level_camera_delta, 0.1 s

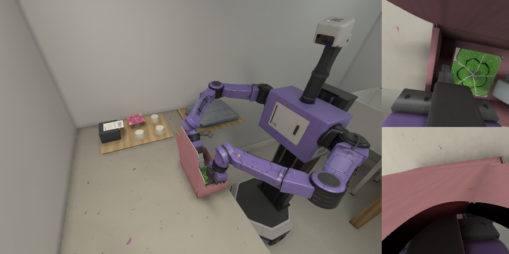R 61 685 587, 22 82 -53, -32 57 75, 60. L 113 725 485, -22 97 -10, -39 1 92, 0. Base. Camera 1562, 2 61 79, 100 -3 0

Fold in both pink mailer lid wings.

R499501500500500500500 L499507499500500500500 B500500500
